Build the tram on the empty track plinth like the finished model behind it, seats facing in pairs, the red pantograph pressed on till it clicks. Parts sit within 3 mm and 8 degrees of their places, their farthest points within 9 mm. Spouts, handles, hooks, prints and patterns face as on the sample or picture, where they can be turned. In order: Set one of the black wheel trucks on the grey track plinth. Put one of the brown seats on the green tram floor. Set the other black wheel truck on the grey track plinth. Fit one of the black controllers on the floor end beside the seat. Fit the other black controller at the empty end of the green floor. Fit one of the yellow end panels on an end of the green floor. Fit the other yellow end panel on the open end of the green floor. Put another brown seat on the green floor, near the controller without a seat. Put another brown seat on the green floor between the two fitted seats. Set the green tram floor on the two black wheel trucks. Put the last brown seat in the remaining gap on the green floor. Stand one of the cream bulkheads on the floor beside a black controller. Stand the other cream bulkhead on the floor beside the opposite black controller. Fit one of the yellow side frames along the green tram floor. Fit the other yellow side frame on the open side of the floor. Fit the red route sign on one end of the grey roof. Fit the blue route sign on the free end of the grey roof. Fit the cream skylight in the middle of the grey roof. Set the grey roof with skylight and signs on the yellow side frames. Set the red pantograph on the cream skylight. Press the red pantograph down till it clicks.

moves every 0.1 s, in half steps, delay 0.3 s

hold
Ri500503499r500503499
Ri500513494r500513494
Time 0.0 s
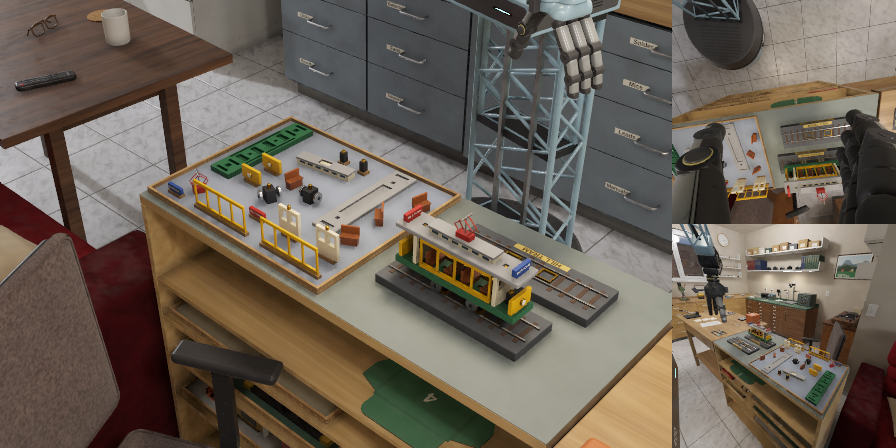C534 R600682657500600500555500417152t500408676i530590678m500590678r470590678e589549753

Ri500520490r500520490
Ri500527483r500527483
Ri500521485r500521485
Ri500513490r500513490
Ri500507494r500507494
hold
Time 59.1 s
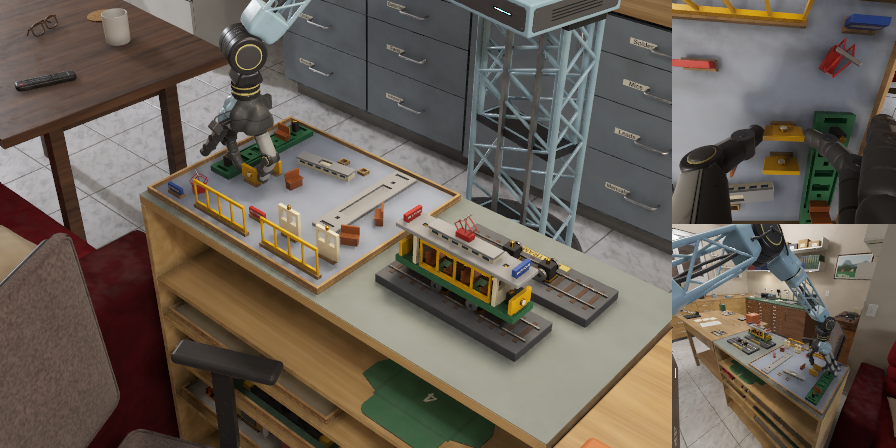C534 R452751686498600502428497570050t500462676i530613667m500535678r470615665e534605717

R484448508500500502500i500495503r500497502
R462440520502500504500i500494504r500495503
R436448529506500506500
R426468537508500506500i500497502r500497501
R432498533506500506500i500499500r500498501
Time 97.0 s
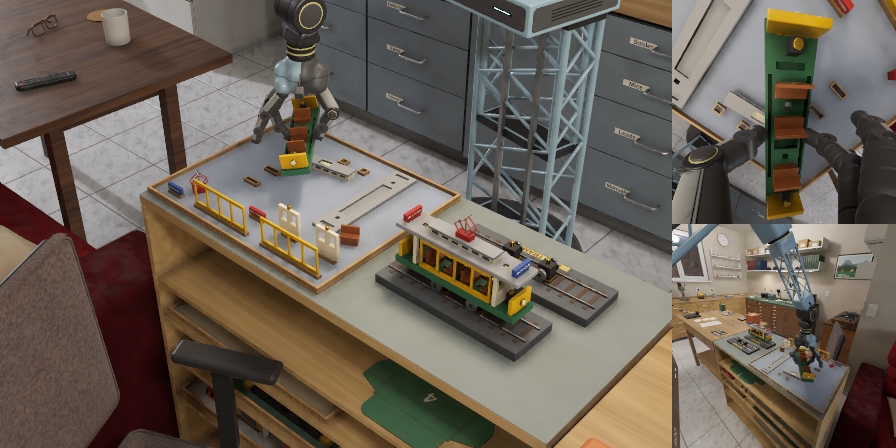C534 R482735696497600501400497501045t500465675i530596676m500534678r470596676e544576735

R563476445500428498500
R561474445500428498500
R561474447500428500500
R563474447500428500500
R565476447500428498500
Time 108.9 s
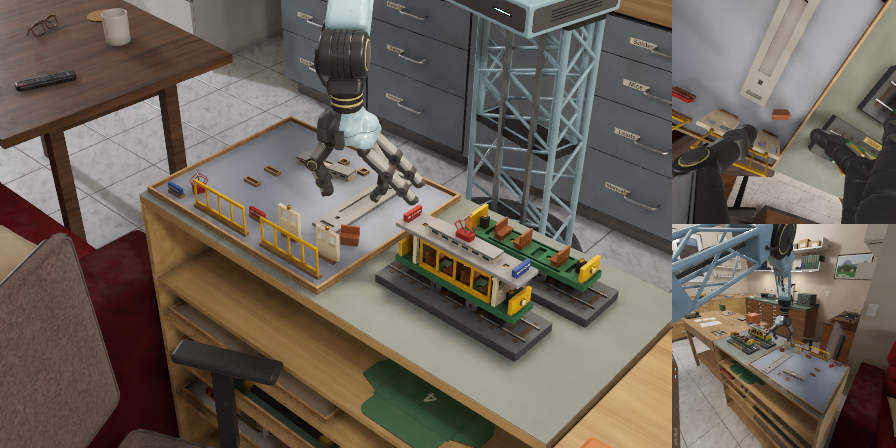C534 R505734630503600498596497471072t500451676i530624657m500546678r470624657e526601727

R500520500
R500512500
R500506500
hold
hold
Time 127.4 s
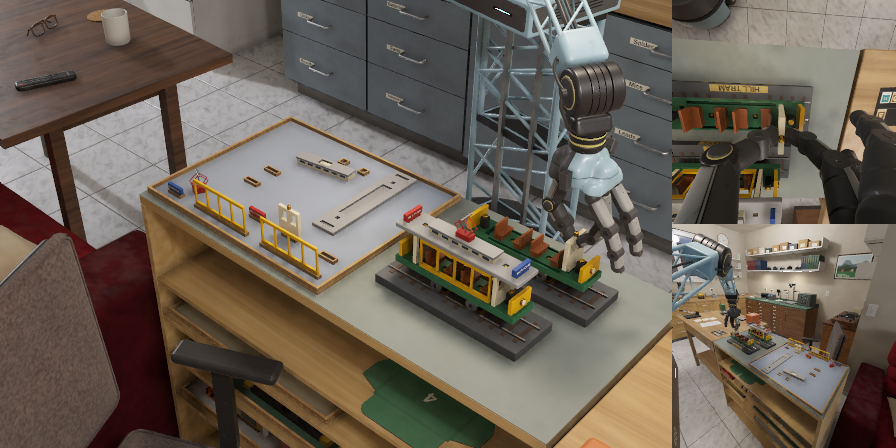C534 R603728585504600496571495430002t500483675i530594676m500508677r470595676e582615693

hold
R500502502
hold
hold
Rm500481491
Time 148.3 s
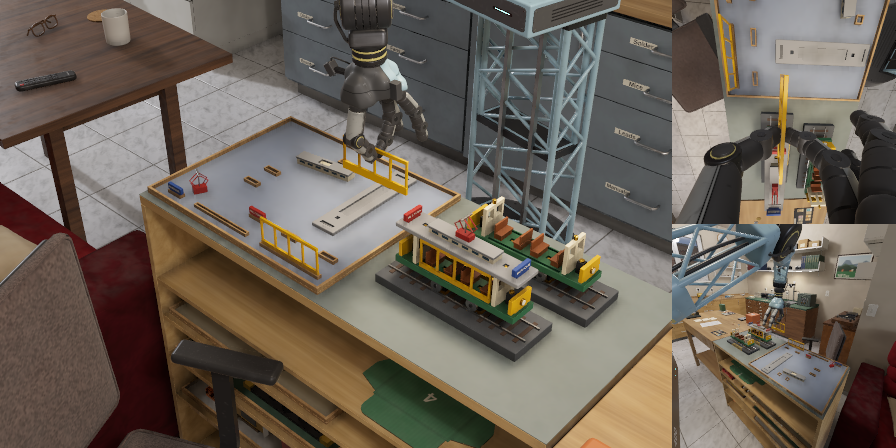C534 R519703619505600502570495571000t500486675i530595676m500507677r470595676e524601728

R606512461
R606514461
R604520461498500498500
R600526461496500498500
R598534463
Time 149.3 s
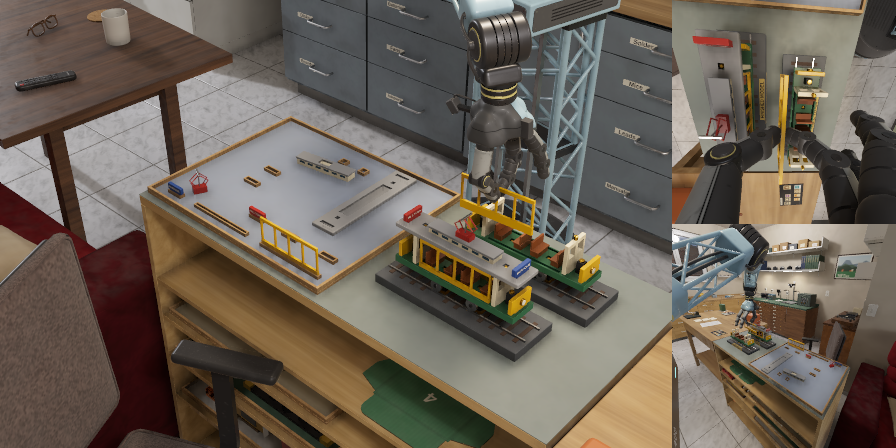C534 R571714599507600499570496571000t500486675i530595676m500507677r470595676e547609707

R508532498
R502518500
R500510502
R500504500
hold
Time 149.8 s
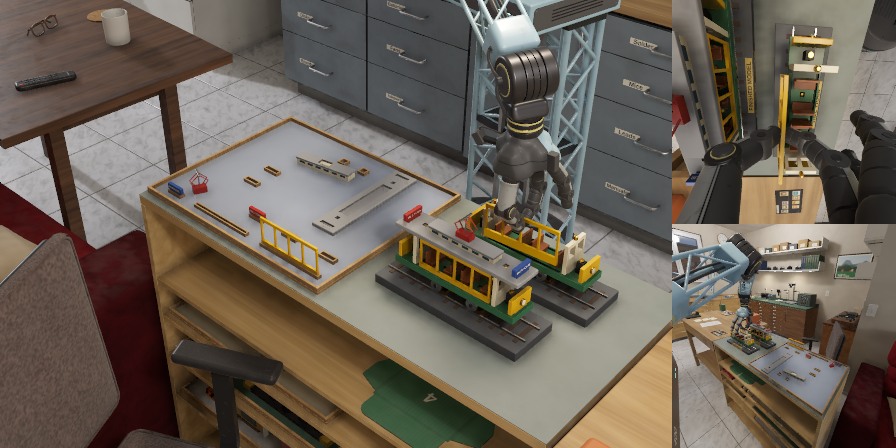C534 R580726595507600499570496571000t500486675i530595676m500507677r470595676e552616701

hold
hold
R500500504
R504502506502500498500
R506502506
R506502506504498498500
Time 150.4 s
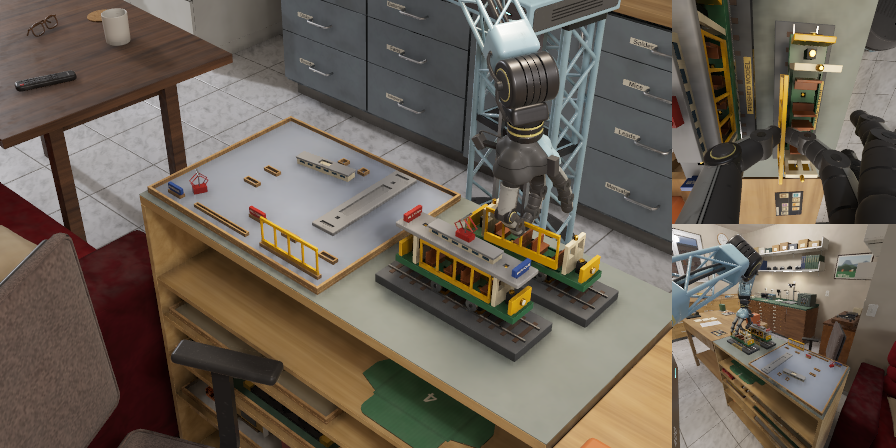C534 R581728595507600499570496571000t500486675i530595676m500507677r470595676e552617701

R506502506504498498500
R504502506
R504504504502500498500
R504504502
R504506500
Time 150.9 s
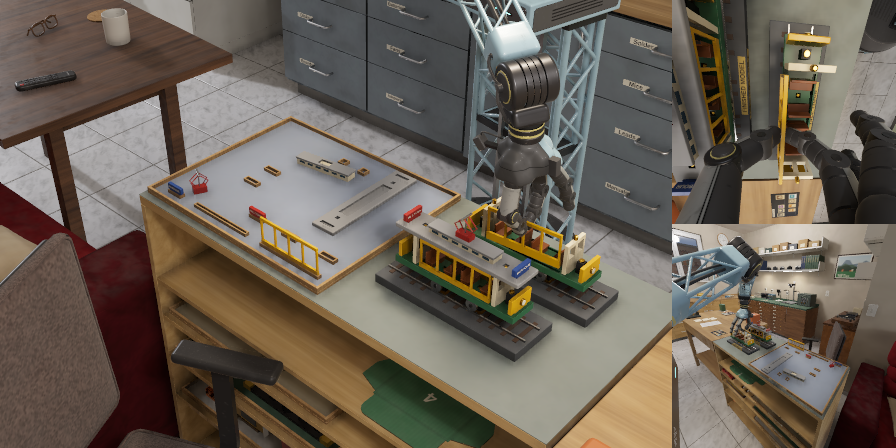C534 R582728596508600502569493572000t500486675i530595676m500507677r470595676e552618700

R506506502
R508504504
R508502506
R504502504
R498502504
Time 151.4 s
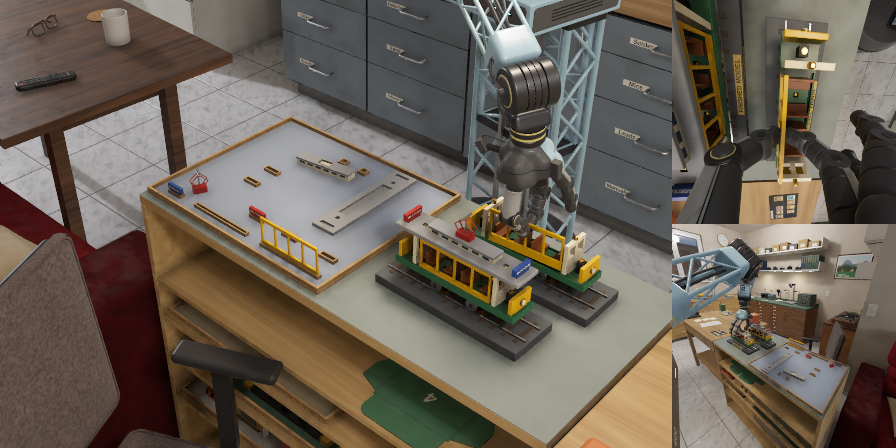C534 R583730597509600502569492572000t500486675i530595676m500507677r470595676e552619700

R492504504
R488504504
R490504502
R494504502502500502500
R500506500504500504500
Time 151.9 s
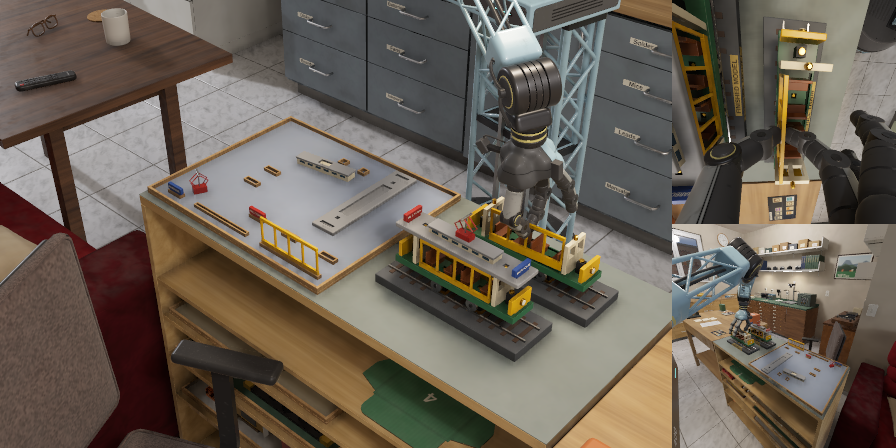C534 R584731597509600502569492572000t500486675i530595676m500507677r470595676e552619700

R504508498504500504500
R504510496504500504500
R504508496504500504500
R504504498
hold
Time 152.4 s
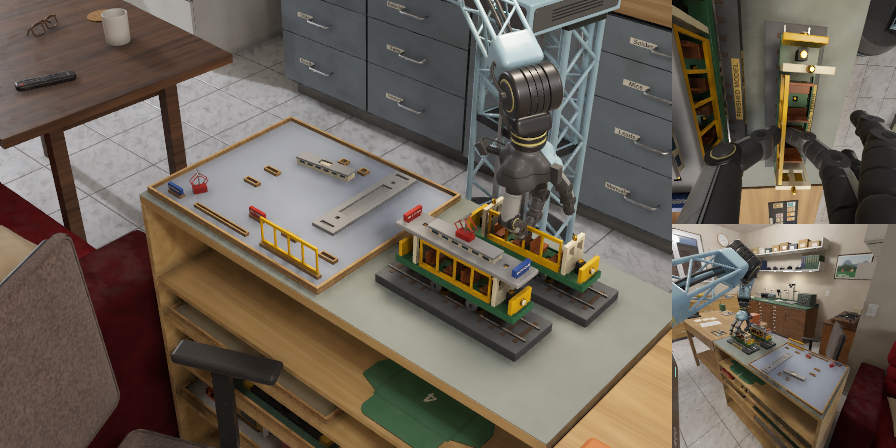C534 R583732597507600504569492572000t500486675i530595676m500507677r470595676e553620699

hold
R502500500
Rt500511495m500483492
Rt500505498m500493497
R500498500t500499500m500499500
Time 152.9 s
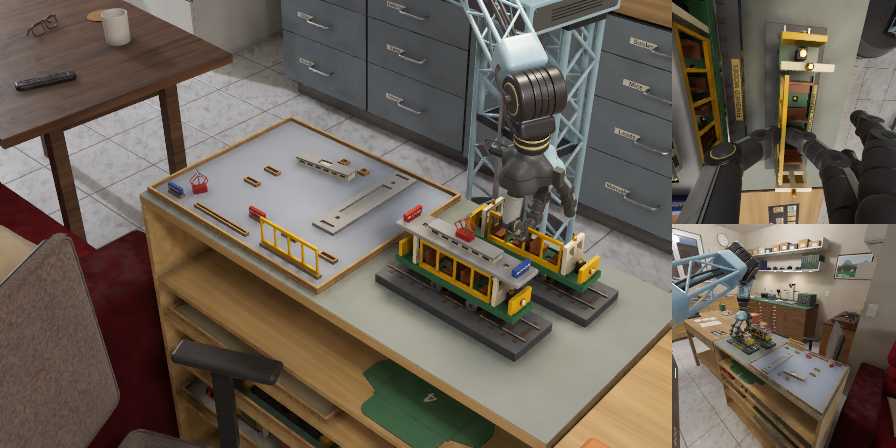C534 R583732597505600506570492571000t500486675i530595676m500507677r470595676e555621698

Rm500501500
Rt500499500
Rt500499500m500500499
Rt500498500m500501499
R500496500t500493500i500507497m500507500r500507497
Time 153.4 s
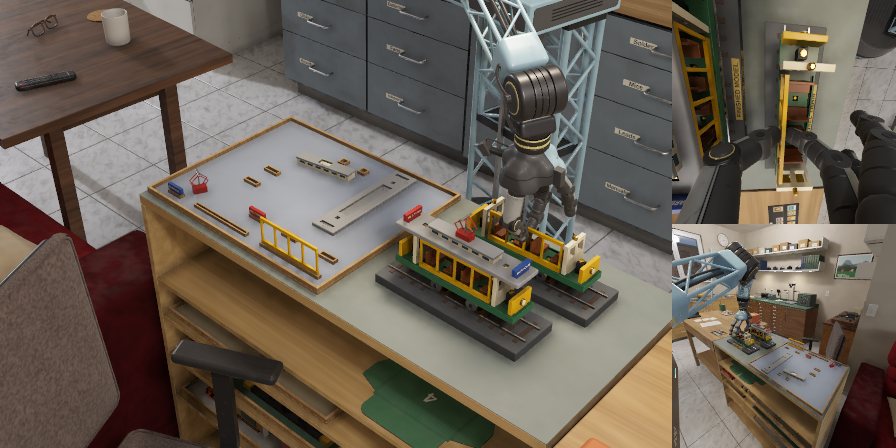C534 R583732597505600506570492571001t500485675i530595676m500509678r470595676e555621698

R500490500t500489500i500518490m500514500r500516491
R500474502t500488501i500520488m500514501r500517491
R498456502t500492501i500518488r500516490
R490430502t500497500i500513491r500514490e492470516
R476412504i500508493r500511491
R448414507i500504496
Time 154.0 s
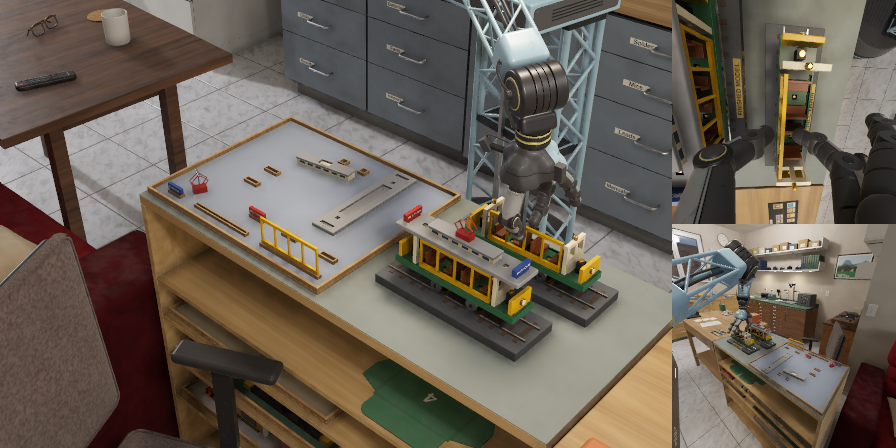C534 R583729597505600506570492571026t500473676i530613666m500523678r470611668e556620698

R422430513i500503497
R400458517i500503497
R390480517500500500500i500503497r500501499
R388498517i500503497
R386508517i500503497
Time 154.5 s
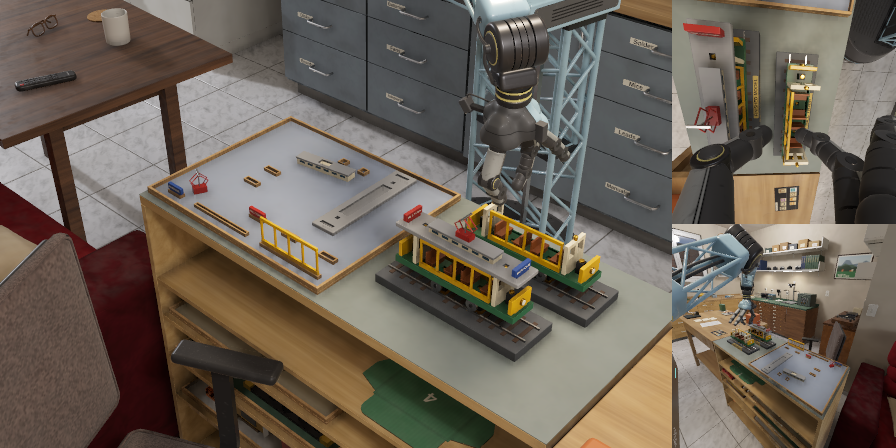C534 R571710599505600506570492571030t500472676i530620661m500525678r470624658e551611704

R388518517i500506494
R388522519
R390526517
R388528517
R390532517
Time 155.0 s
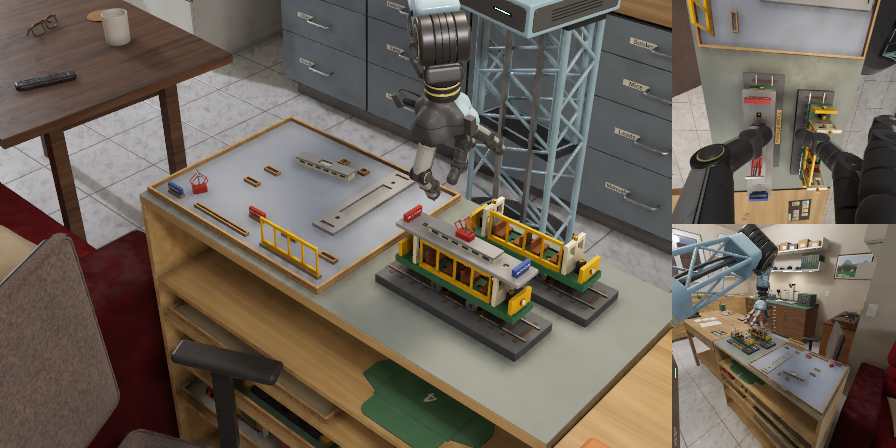C534 R543711604506600506569492572030t500472676i530618663m500525678r470625657e538611711

R390532517498500502500
R390530517e458538516
R390530517
R392532517
R392532517
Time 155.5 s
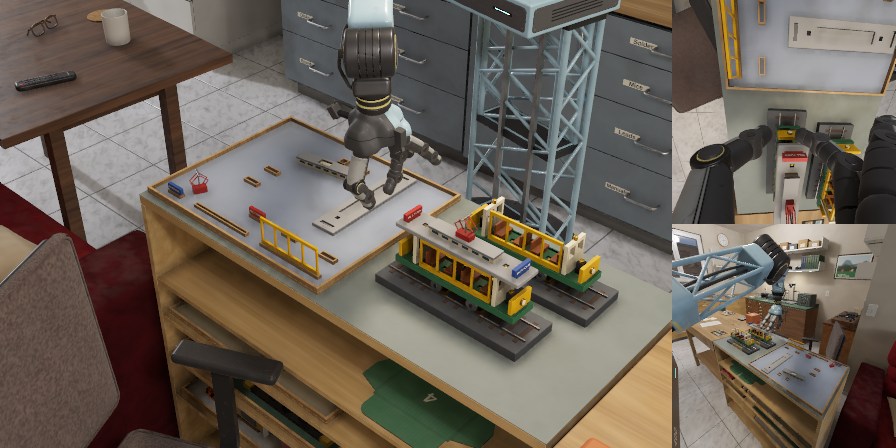C534 R514719608505600505569493572030t500472676i530619662m500525678r470625657e528619715

R396534517
R400538515
R418542513
R436544509
R462538506
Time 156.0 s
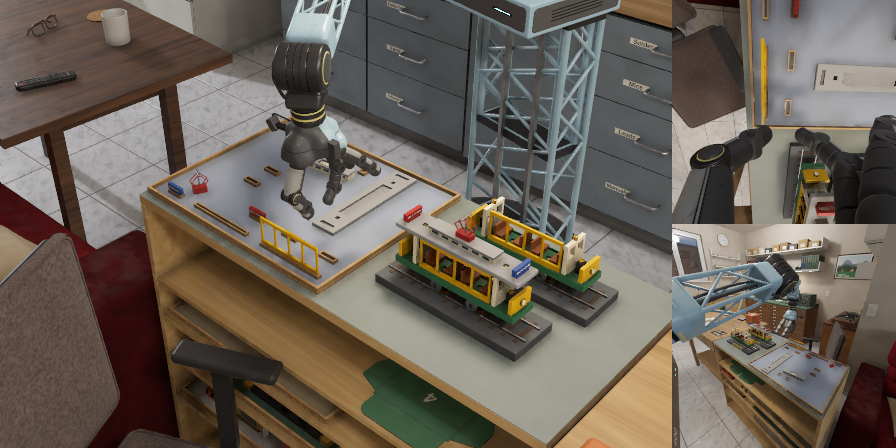C534 R489726613505600505569493572030t500472676i530619662m500525678r470625657e519631716

R480530504
R492518502
R496512500
hold
hold
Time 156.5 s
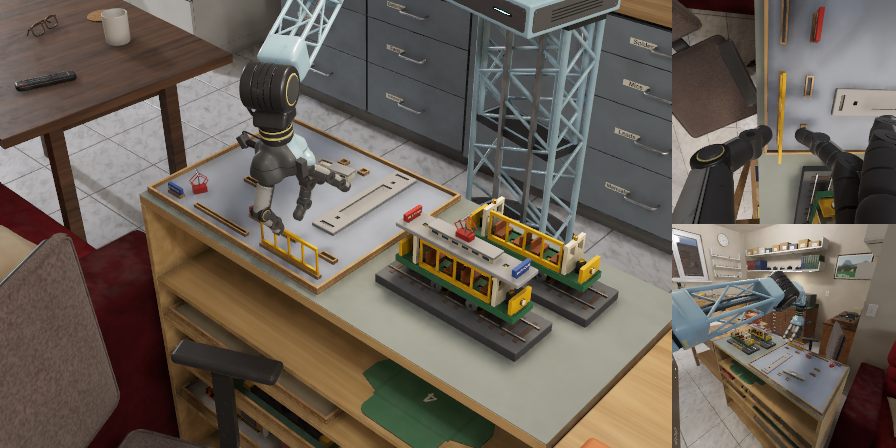C534 R475736615505600505569493572030t500472676i530619662m500525678r470625657e517644715

R502500500
hold
hold
hold
R500506502t500502500m500497500
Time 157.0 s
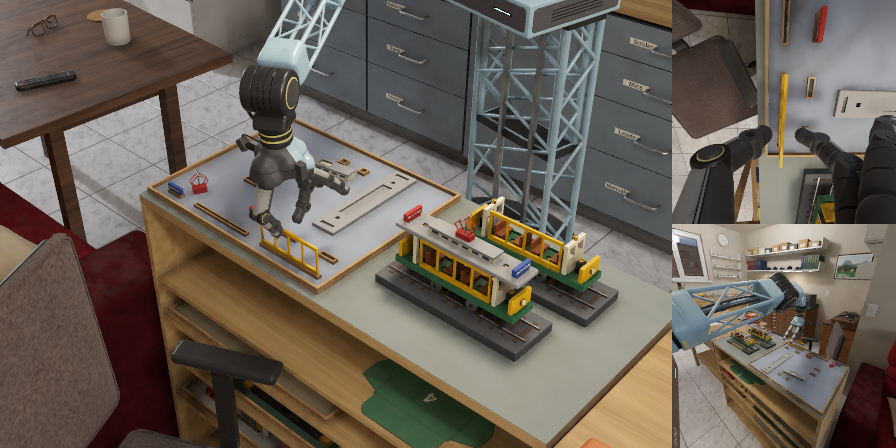C534 R475738615505600505570493572030t500472676i530619662m500525678r470625657e517645715

R500514502t500504500m500495500
R500520502t500504500m500495500
R500520500500502502500t500504500m500495500
R500520500t500504500m500495500
R500518500t500504500m500495500
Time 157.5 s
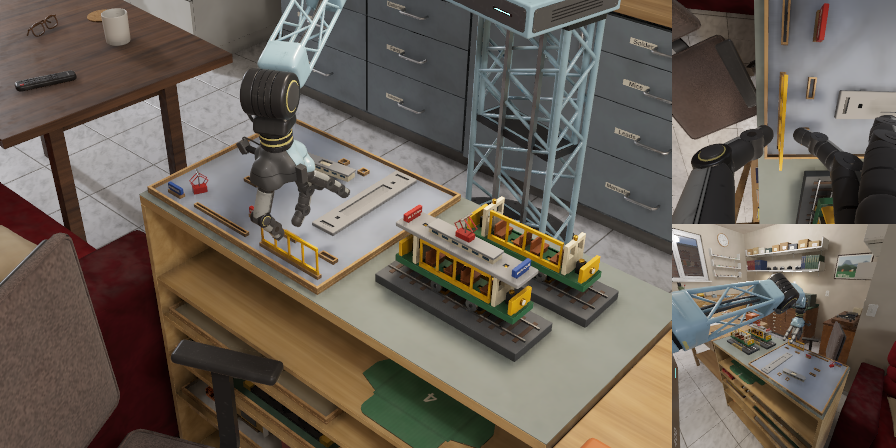C534 R475739615505600505570493572026t500474676i530619662m500523678r470625657e517645715

R498514502t500504500m500495500
R500510502t500504500m500495500
Rt500504500m500495500
R500502500t500504500m500495500
Rt500504500m500495500
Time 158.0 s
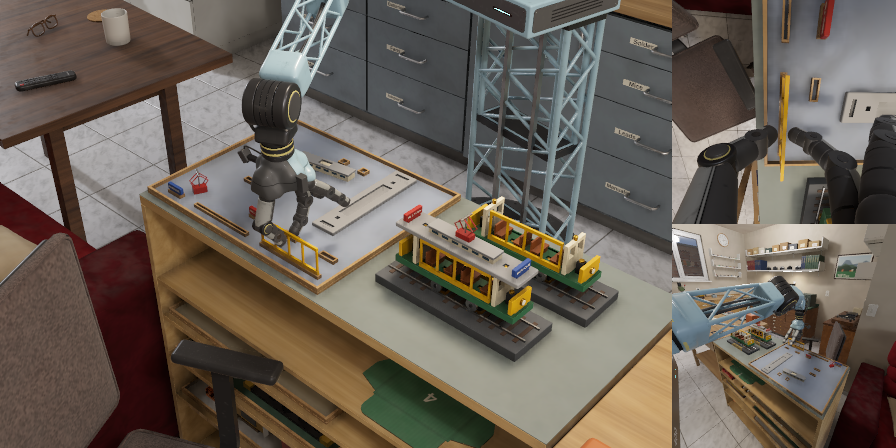C534 R474744615504600505570494571011t500480676i530619662m500515678r470625657e517648714

Rt500504501m500495500
Rt500499500m500499499
Rt500504498i500504496m500491496r500498502
Rt500510495i500501499m500484491r500493506
Rt500514494i500497503m500479489r500493506
Ri500495504m500480490r500492506
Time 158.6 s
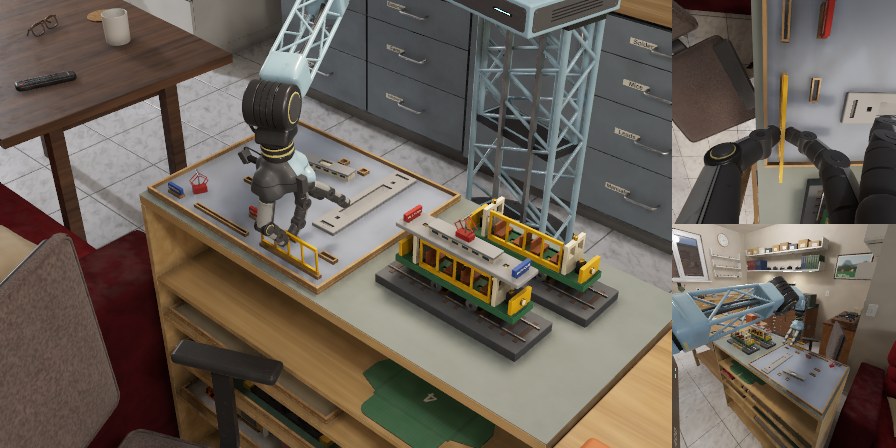C534 R474744615504600505570494571002t500484676i530619662m500509679r470625657e517648714

Ri500494504r500492506
R500496500i500494504r500492506
R500478500i500495503r500492505
R502454500i500494504r500492505
R506424500i500494504r500492505
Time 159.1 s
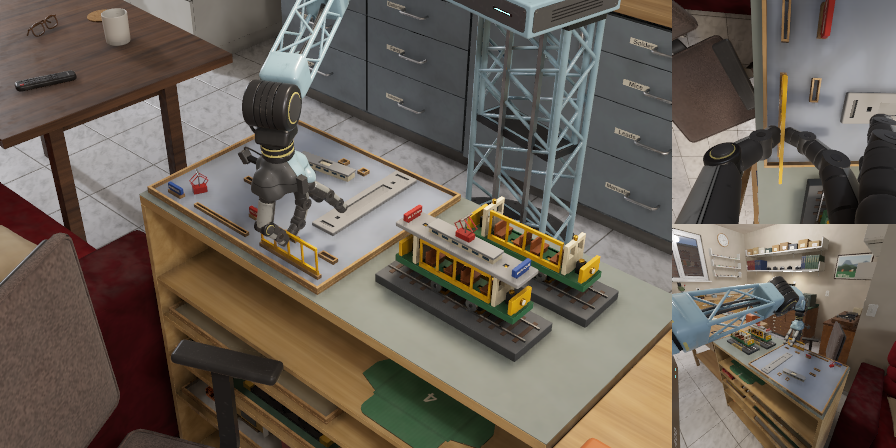C534 R475745615504600505570494571000t500486675i530613667m500507677r470615665e517648714

R512402500i500495503r500492505
R526390500i500498501r500493504e500430518
R540390500
R556398499i500498501
R570408497498500498500
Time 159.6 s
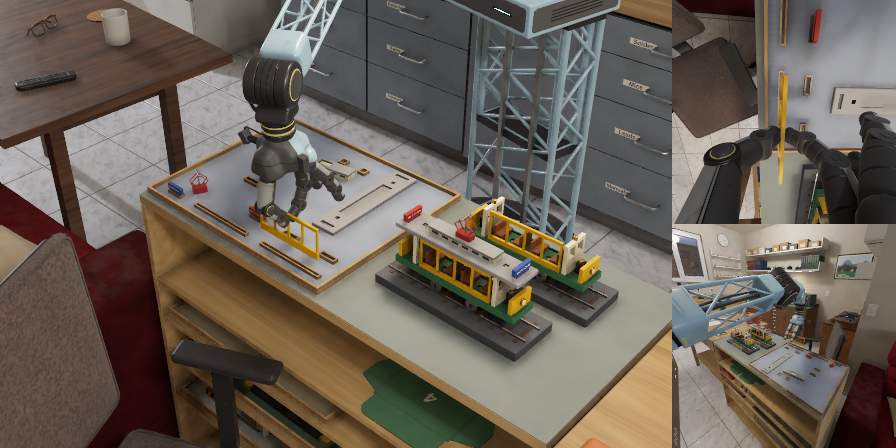C534 R476731615504600505570494571000t500486675i530604673m500507677r470603673e517639716

R584420497
R592428499498500498500
R600440497i500498501r500498500
R608450495498500498500
R610460495r500498501
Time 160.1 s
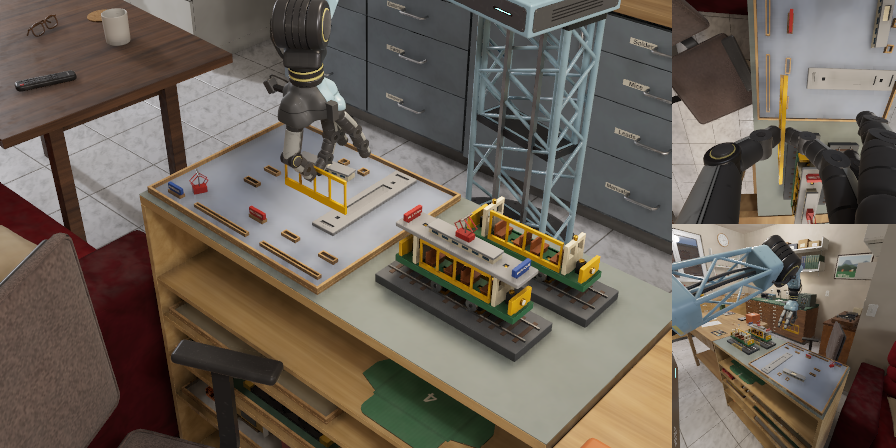C534 R491706614504600504570495571000t500486675i530601674m500507677r470598675e520618721

R612466497498500500500
R614474497
R616480497
R616484495498500498500
R616488495e532476496
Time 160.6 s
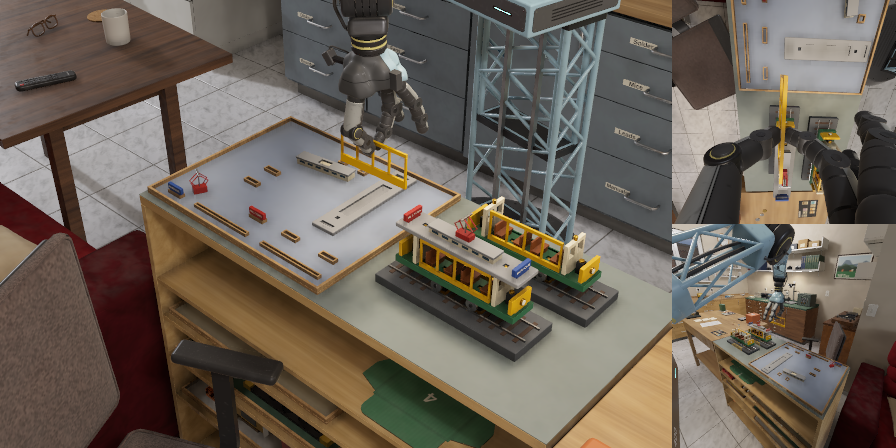C534 R518694613504600502570496571000t500486675i530600675m500507677r470596676e528602724

R616492497498500498500
R616500497498500498500
R616508495
R616518495
R612530497498500500500
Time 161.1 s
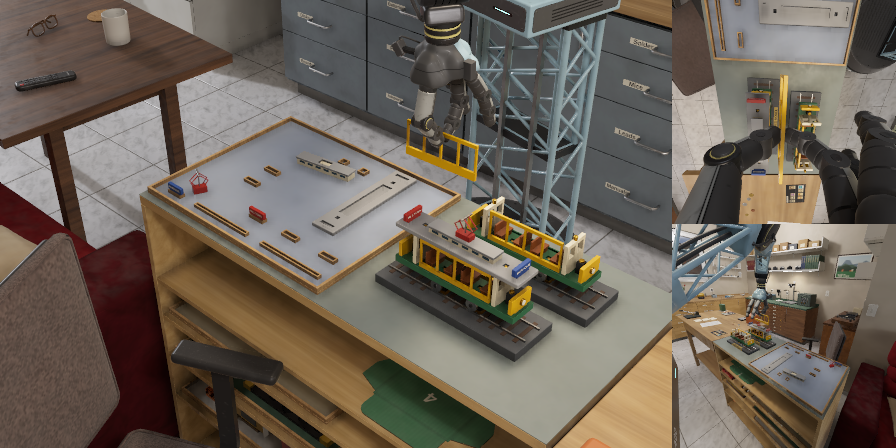C534 R548691611504600500571497571000t500486675i530600675m500507677r470596676e537594723

R608544497
R596558499496500498500
R586574497
R566588499
R550594499
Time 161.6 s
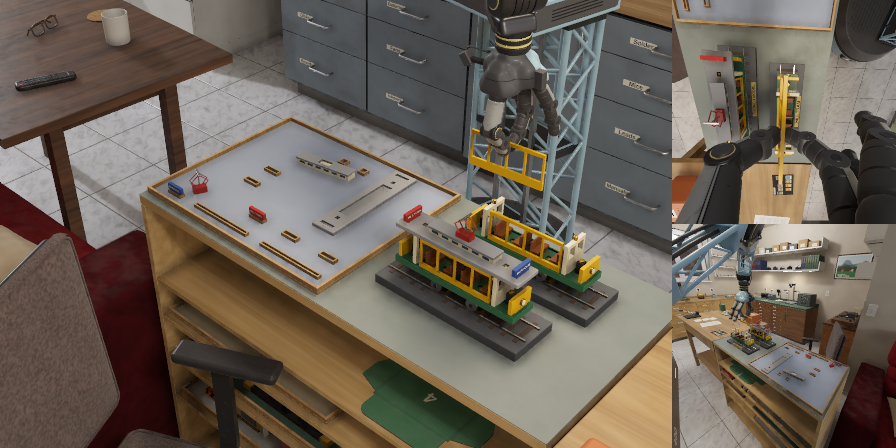C534 R577696610504600499571498571000t500486675i530600675m500507677r470596676e548592717

R530588500
R518574500
R506552502
R502534500
R502520500
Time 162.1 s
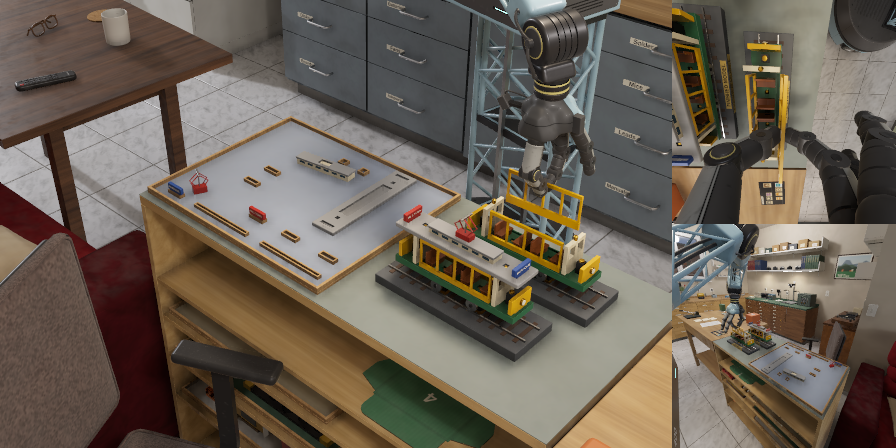C534 R593718609505600498571498571000t500486675i530600675m500507677r470596676e554600709

R502512500i500499500m500481491r500499500
hold
Ri500498500
Ri500497501
hold
